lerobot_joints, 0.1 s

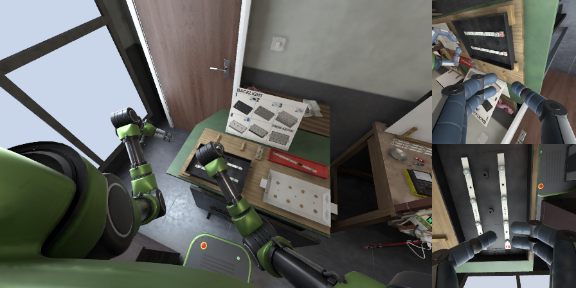R joints -49 17 94 -33 -84 -131, 477 136 973, 4 0 -100, -100 8 -4, 19, tips 0 -19 129, 12 17 131, -12 17 131. L joints 38 14 109 16 -101 -127, 511 404 1050, 29 -63 -72, 33 77 -55, 22, tips 0 20 146, 12 -19 146, -12 -19 146. Torso joints 712. Base. Camera 103 24 1708, 55 17 -82, 29 -96 0
{"right_j1.pos": -48.8, "right_j2.pos": 17.1, "right_j3.pos": 93.9, "right_j4.pos": -32.7, "right_j5.pos": -83.5, "right_j6.pos": -131.0, "right_grip.pos": 15, "right_thumb_x.pos": 0.0, "right_thumb_y.pos": -18.9, "right_thumb_z.pos": 129.4, "right_index_x.pos": 11.5, "right_index_y.pos": 17.4, "right_index_z.pos": 130.8, "right_middle_x.pos": -11.5, "right_middle_y.pos": 17.3, "right_middle_z.pos": 130.6, "left_j1.pos": 38.3, "left_j2.pos": 13.6, "left_j3.pos": 108.8, "left_j4.pos": 15.6, "left_j5.pos": -100.9, "left_j6.pos": -126.9, "left_grip.pos": 17, "left_thumb_x.pos": 0.0, "left_thumb_y.pos": 20.0, "left_thumb_z.pos": 145.8, "left_index_x.pos": 11.5, "left_index_y.pos": -18.7, "left_index_z.pos": 146.2, "left_middle_x.pos": -11.5, "left_middle_y.pos": -18.7, "left_middle_z.pos": 146.1, "t1.pos": 712.2, "forward.pos": 0.0, "left.pos": 0.0, "turn_left.pos": 0.0}

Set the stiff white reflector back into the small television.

{"right_j1.pos": -48.8, "right_j2.pos": 17.1, "right_j3.pos": 93.8, "right_j4.pos": -32.7, "right_j5.pos": -83.4, "right_j6.pos": -131.0, "right_grip.pos": 15, "right_thumb_x.pos": 0.0, "right_thumb_y.pos": -18.6, "right_thumb_z.pos": 129.8, "right_index_x.pos": 11.5, "right_index_y.pos": 17.2, "right_index_z.pos": 130.8, "right_middle_x.pos": -11.5, "right_middle_y.pos": 17.4, "right_middle_z.pos": 130.8, "left_j1.pos": 38.4, "left_j2.pos": 13.6, "left_j3.pos": 108.8, "left_j4.pos": 15.6, "left_j5.pos": -100.8, "left_j6.pos": -127.0, "left_grip.pos": 17, "left_thumb_x.pos": 0.0, "left_thumb_y.pos": 20.0, "left_thumb_z.pos": 145.8, "left_index_x.pos": 11.5, "left_index_y.pos": -18.4, "left_index_z.pos": 146.1, "left_middle_x.pos": -11.5, "left_middle_y.pos": -18.4, "left_middle_z.pos": 146.0, "t1.pos": 714.4, "forward.pos": -0.2, "left.pos": 0.0, "turn_left.pos": 0.0}
